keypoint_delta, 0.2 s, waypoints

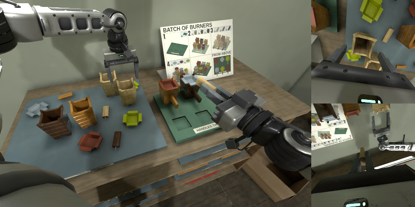R 142 243 307, -50 0 86, -86 0 -50, 13. L -129 340 494, 0 100 0, -95 0 -31, 94. Base. Head 26 45. Camera 1337, 0 71 71, 100 0 0

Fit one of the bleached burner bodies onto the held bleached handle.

R500500500489500494511500506 L501526499501501501502499499 B500500500
